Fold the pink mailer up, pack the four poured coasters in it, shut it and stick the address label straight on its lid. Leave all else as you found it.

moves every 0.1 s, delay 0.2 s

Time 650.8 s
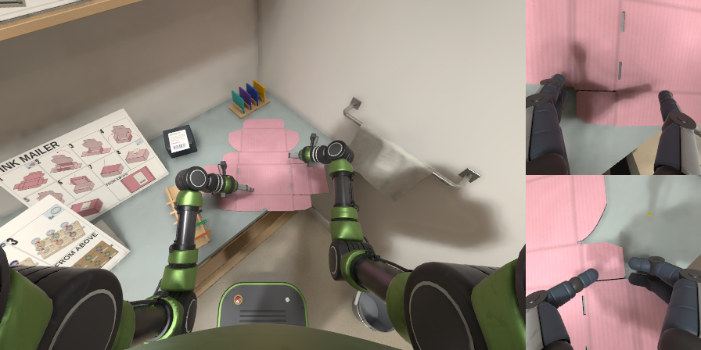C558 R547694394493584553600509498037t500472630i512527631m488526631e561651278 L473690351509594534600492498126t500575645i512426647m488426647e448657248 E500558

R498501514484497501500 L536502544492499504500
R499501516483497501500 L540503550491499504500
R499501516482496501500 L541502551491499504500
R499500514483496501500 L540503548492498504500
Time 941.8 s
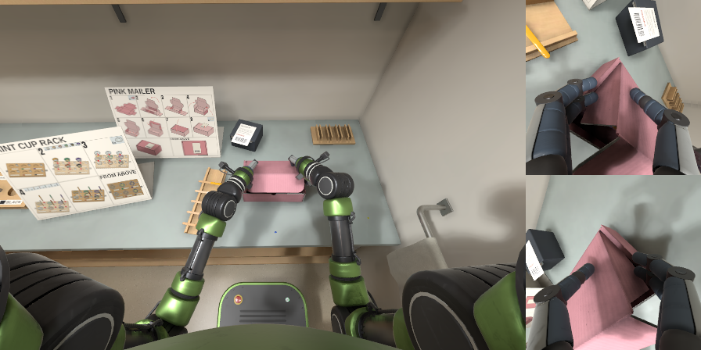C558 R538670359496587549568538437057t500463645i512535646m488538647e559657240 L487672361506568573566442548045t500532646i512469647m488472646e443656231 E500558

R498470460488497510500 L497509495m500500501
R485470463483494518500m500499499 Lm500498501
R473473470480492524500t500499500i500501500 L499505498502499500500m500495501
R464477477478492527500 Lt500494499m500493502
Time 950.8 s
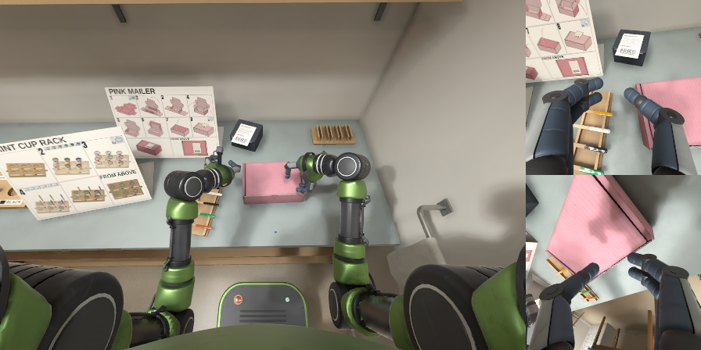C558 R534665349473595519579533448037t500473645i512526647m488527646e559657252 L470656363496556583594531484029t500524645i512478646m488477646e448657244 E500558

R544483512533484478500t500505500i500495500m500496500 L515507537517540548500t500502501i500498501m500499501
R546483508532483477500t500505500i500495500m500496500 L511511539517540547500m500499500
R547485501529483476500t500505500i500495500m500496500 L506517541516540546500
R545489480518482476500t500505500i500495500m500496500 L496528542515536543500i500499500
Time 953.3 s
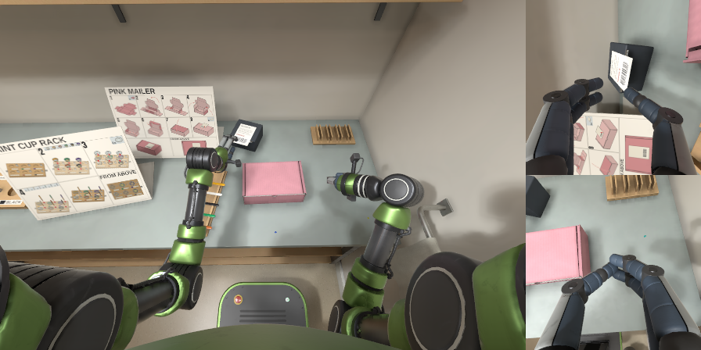C558 R565655344500579562600500500000t500497645i512504647m488506645e556657241 L472669391530534589489594468029t500524646i512478647m488478646e450655264 E500558

Rm500499500 L510532526
L510527527
L510519526
L508511520
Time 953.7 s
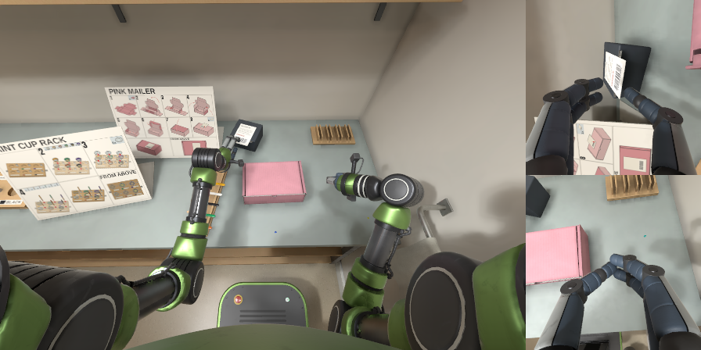C558 R565655344500579562600500500000t500496644i512504646m488506645e556657241 L475677397530534589489594468029t500524646i512478647m488478646e451654269 E500558

L505505513
hold
hold
L500499499
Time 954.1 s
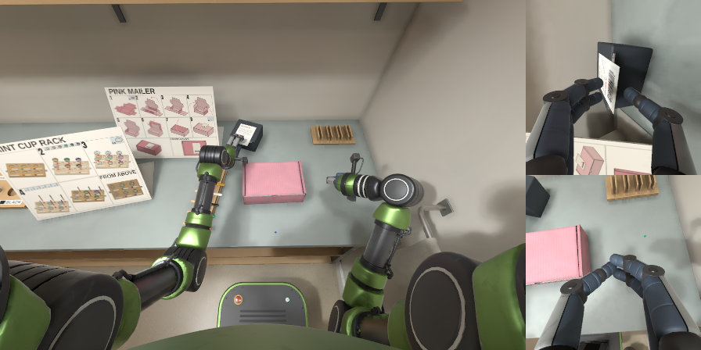C558 R565655344500579562600500500000t500496644i512504646m488506646e556657240 L477681403530534589489594468029t500524646i512478647m488478646e451652274 E500558

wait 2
Lt500495500i500505500m500505500
hold
Lt500495500i500505500
Lt500495500i500505500m500505500
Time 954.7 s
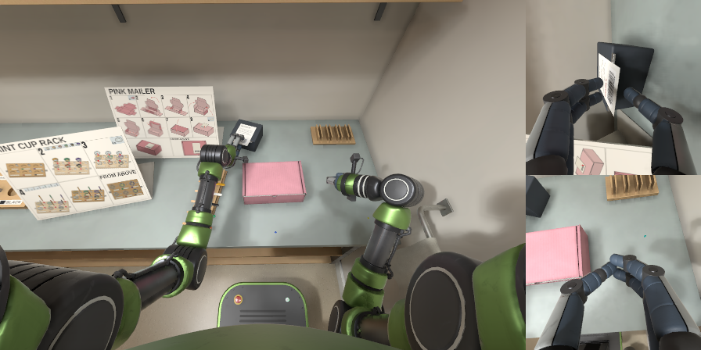C558 R565655344500579562600500500000t500496644i512504646m488506646e556657241 L477681404530534589489594468026t500522646i512479647m488479647e452652274 E500558

Lt500495500i500505500m500505500
Lt500495500i500505500m500505500
Lt500495500i500505500m500505500
Lt500495500i500505500m500505500
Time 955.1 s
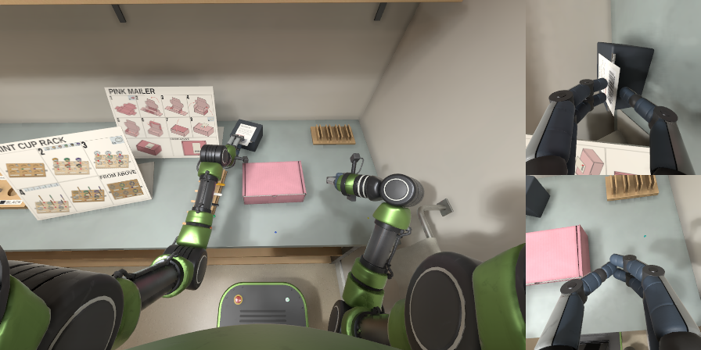C558 R565655344500579562600500500000t500496644i512504646m488506646e556657241 L477681404530534589489594468012t500515646i512486647m488486647e452652274 E500558

Lt500495500i500505500m500505500
Lt500495500i500505500m500505500
Lt500495500i500505500m500505500
Lt500497500i500503500m500503500
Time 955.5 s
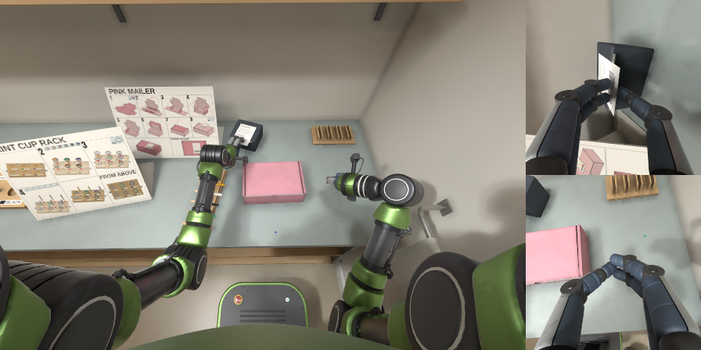C558 R565655344500579562600500500000t500496644i512504646m488506646e556657241 L477681404530534589489594468003t500510646i512490647m488490647e452652274 E500558

Lt500497498i500502498m500502498
Lt500494496i500504497m500504497
Lt500492496i500506497m500506497
hold
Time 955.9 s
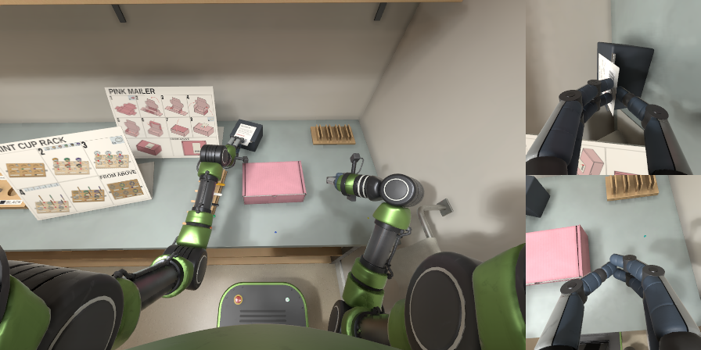C558 R565655344500579562600500500000t500496644i512504646m488506646e556657241 L477681404530534589489594468000t500508646i512492647m488492647e452652274 E500558

hold
Lt500494497
hold
hold
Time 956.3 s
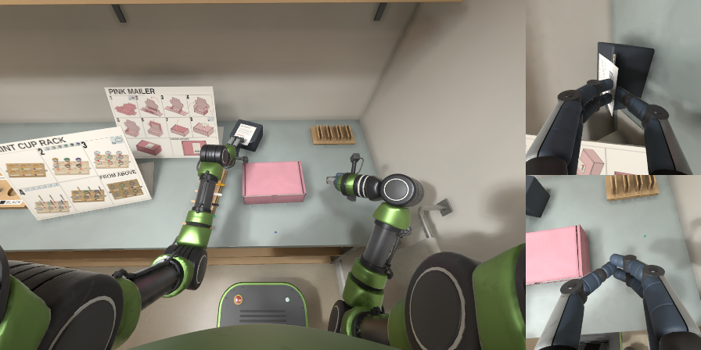C558 R565655344500579562600500500000t500496644i512504646m488506646e556657241 L477681404530534589489594468000t500507645i512492646m488492646e452652274 E500558

L499496497
L498491494
L496481489
L494469483
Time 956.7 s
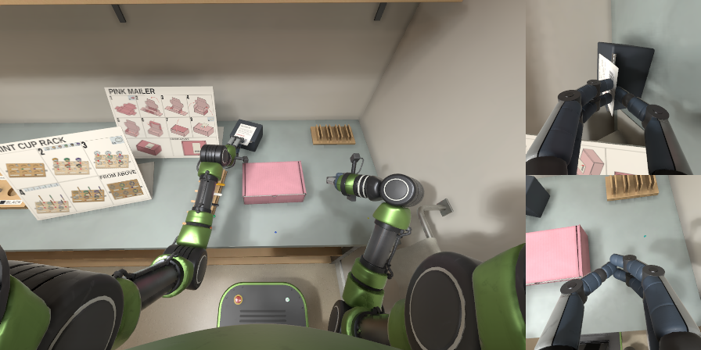C558 R565655344500579562600500500000t500496644i512504646m488506646e556657240 L477681404530534589489594468000t500507645i512492646m488493646e451652274 E500558

L493458480
L493452479
L493451479
R500500500 L493449479
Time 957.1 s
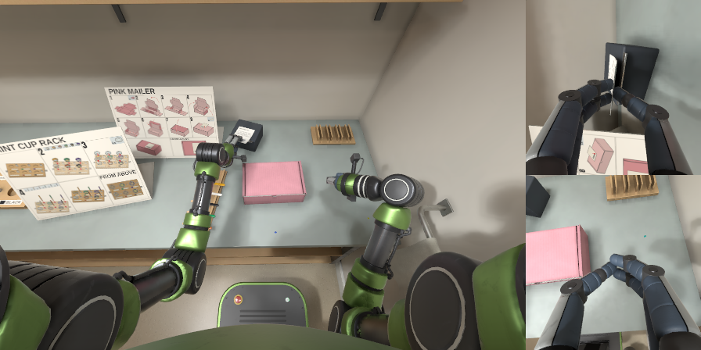C558 R565655344500579562600500500000t500496644i512504646m488506646e556657241 L476672399530534589489594468000t500506644i512493646m488493646e451654271 E500558

L494457483
L496471488
hold
Lt500495498i500506497m500506497
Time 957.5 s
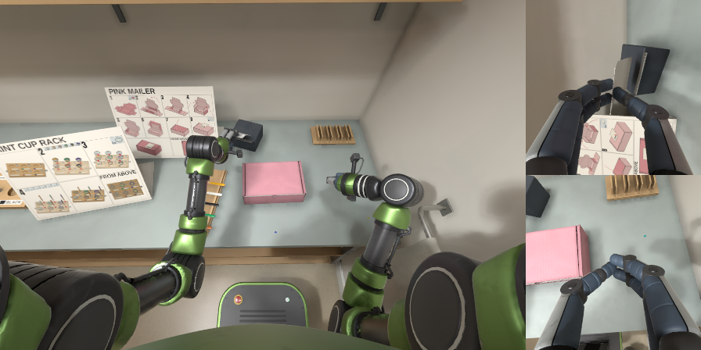C558 R565656344500579562600500500000t500496644i512504646m488506646e556657241 L474657393530534589489594467000t500506644i512493646m488493646e450654270 E500558

hold
hold
hold
L515500484500496500500
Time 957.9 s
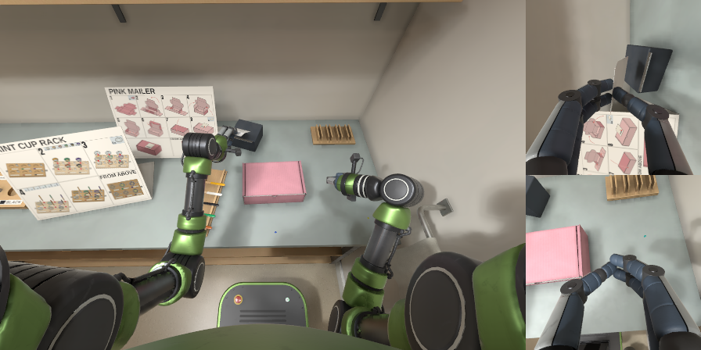C558 R565656344500579562600500500000t500496644i512504646m488506646e556657241 L473655392530534589489594468000t500506644i512493646m488493646e450654270 E500558

L531501469500492500500
L545503456500488500500
L550503451501487500500
L551503450501486500500
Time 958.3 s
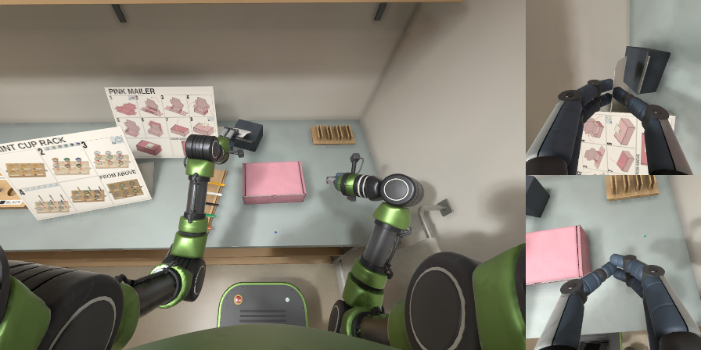C558 R565656344500579562600500500000t500496644i512504646m488506646e557657240 L481656386524535591491594467000t500506644i512493646m488493646e452655264 E500558

L550503450500486500500
L550503450500486499500
L550503450500486499500
L551503449500486499500
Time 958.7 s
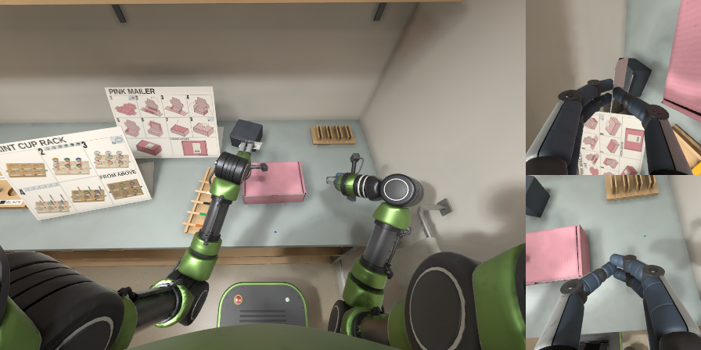C558 R565656344500579562600500500000t500496644i512504646m488506646e556657241 L494657373512534593495594466000t500506644i512493646m488493646e453656256 E500558

L548504452500487500500
L536510464500491500500
R497500501499500501500 L520516479
R484506513495498507500 L508520491
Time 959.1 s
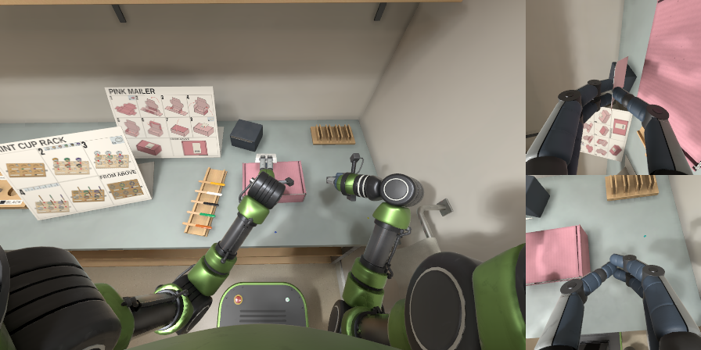C558 R565656344500579562600500500000t500496644i512504646m488506646e556657241 L509658358498534594501594466000t500506644i512493646m488493646e456656254 E500558

R468512528491496514500t500501499 L501520496
R455518539488495520500 L500519496498500500500
R449520544486494523500 L500518493496500499500
R447521545486494524500t500501500 L500519491494500499500
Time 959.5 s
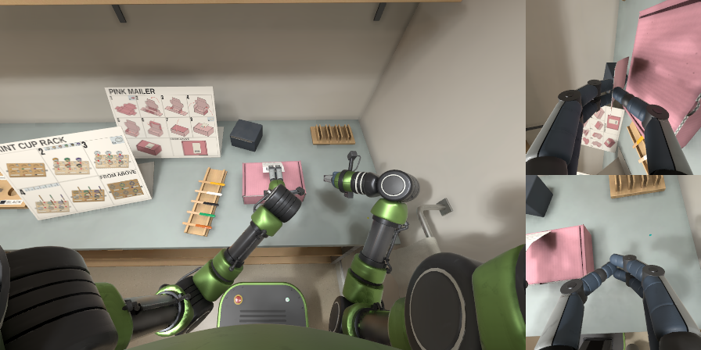C558 R558659350490583556599511502000t500496644i512504646m488506646e559657248 L513665354495534594502594466000t500506644i512493646m488493646e455657253 E500558

R447521545486494524500 L500519489492500499500
R446521545486494524500 L500519490491500500500
R448521543486494523500 L499517491490500500500
R462515532490496517500 L499516494491500500500
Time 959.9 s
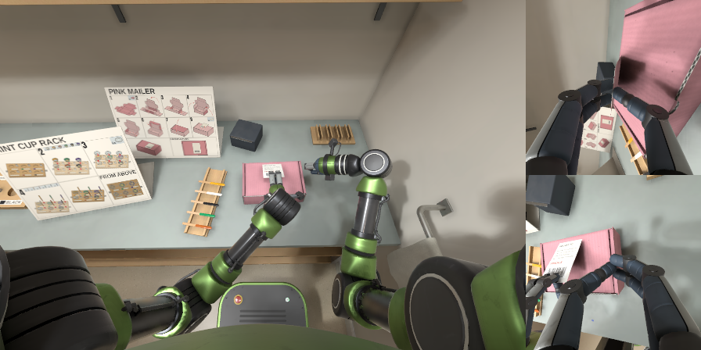C558 R543665362468585543594533505000t500496645i512504646m488506646e561656263 L513670352495540591503592460000t500506644i512493646m488493646e455657252 E500558

R478508519 L499513496492500500500
R490503507498499505500 L500509497
hold
hold
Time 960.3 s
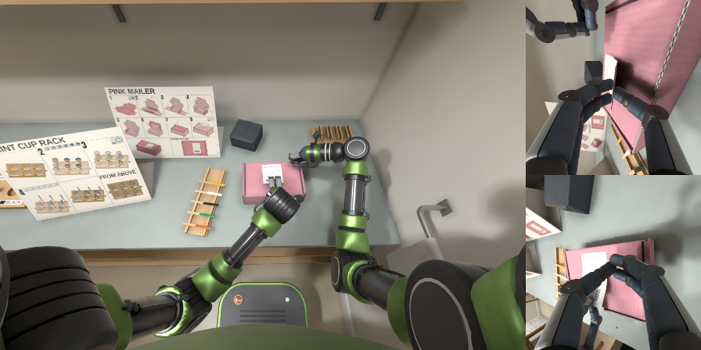C558 R531670372452582532587549504000t500496645i512504646m488506646e562653271 L513675350495549587502587451000t500506644i512493646m488493646e455657252 E500558

hold
R500499499
hold
R496499499
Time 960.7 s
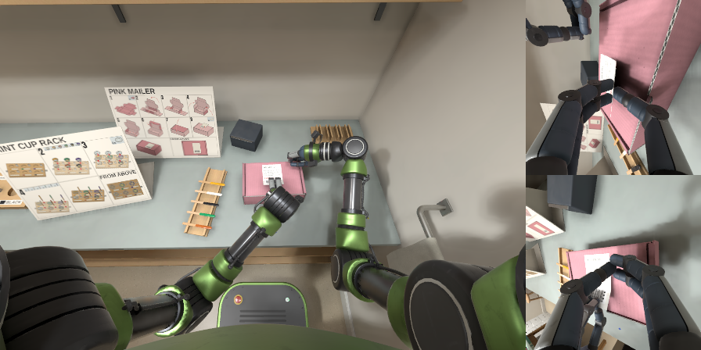C558 R531670372451581531586550504000t500496645i512504646m488506646e562653272 L513676350495550587502587450000t500506644i512493646m488493646e456657252 E500558

R477503498
R456508497
R445516496
R448521496
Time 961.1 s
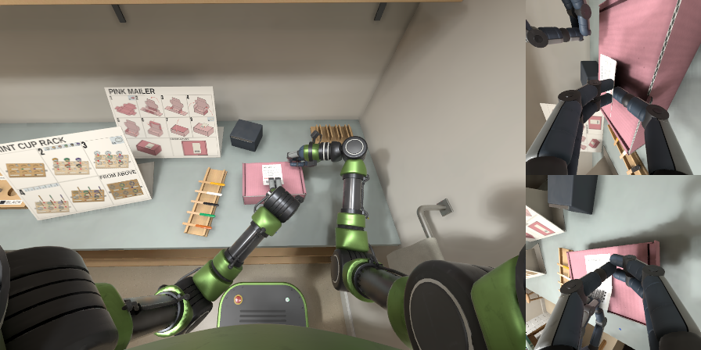C558 R528670372451581531586550504000t500496645i512504646m488506646e560654271 L513676350495550586502587450000t500506644i512493646m488493646e455657252 E500558

R464521497t500502499
R481517498
R493511498
R498506498
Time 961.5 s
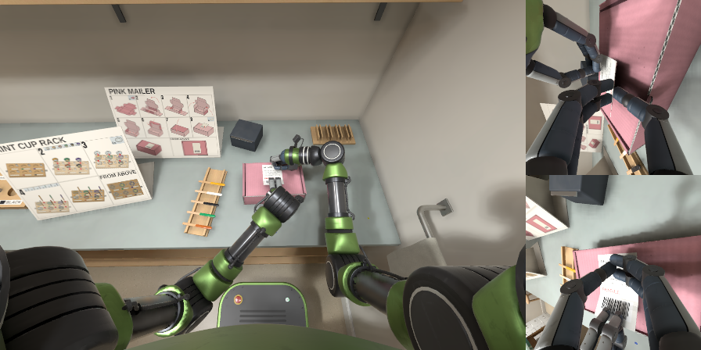C558 R513676371451582531587550504000t500496644i512504646m488506646e558654269 L513676350495550587503587450000t500506644i512493646m488493646e456657252 E500558

Lt500496498i500507497
R498504498
hold
hold
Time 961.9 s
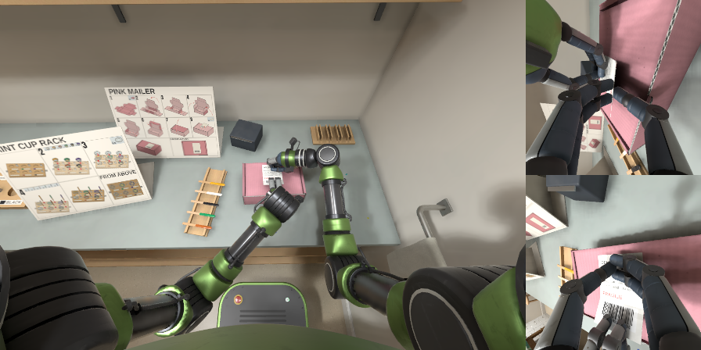C558 R512678371451581532586550505000t500496644i512504646m488504644e557654269 L513676350495550587502587450000t500507644i512493646m488493646e455657253 E500558

L499497500t500498499i500503499m500503499
L499496500t500499500i500499500m500500501
L499495501t500501500i500498500m500498500
L499495501t500503500i500497500m500497500
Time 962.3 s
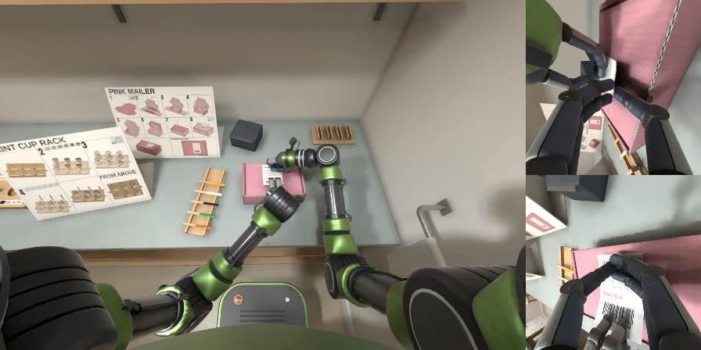C558 R512678371451581532586550505000t500496644i512504646m488503644e557654269 L513676350495550587502587450000t500507644i512493646m488493646e456657253 E500558

Rt500502499 L499495501500499499500t500504500i500496500m500496499
L500495501t500510500i500492500m500492500
L500495499t500520501i500484501m500484501
Rm500503501 L500495497500500500500t500522500i500485500m500485501
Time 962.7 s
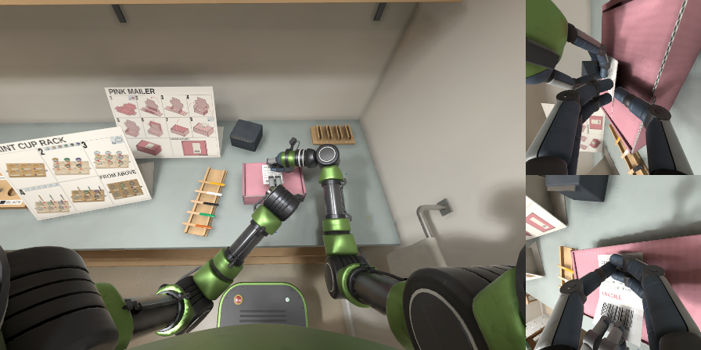C558 R512678371451581532586550505000t500496644i512504646m488503644e557654269 L513675350495550586503587450003t500510644i512490646m488490646e456656253 E500558

L500496493499500500500t500520500
Rm500503502 L500496490498500500500t500513499i500494500m500494500
Rt500502499 L500495485497500500500t500507499
L500495482t500503500
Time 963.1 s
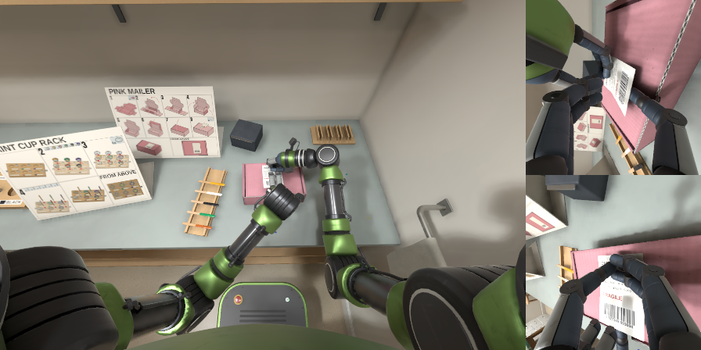C558 R512678371451581531586550504000t500495644i512504646m488502643e557654269 L513673350495550586503586450040t500532645i512475646m488475647e456656253 E500558

Rt500501499i500498499m500504502 L501495480498500500500t500500501
L501494479t500498501
L500496483499500500500t500496500
L500497489t500495500
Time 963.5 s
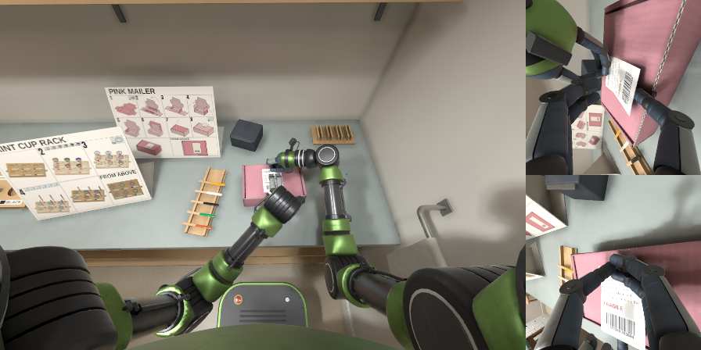C558 R512678371451581531586550504000t500495644i512504646m488502644e557654269 L513672345495552585503585448045t500536645i512474646m488473647e455657252 E500558

Lt500495500
Lt500495500
Lt500496500
Lt500497500
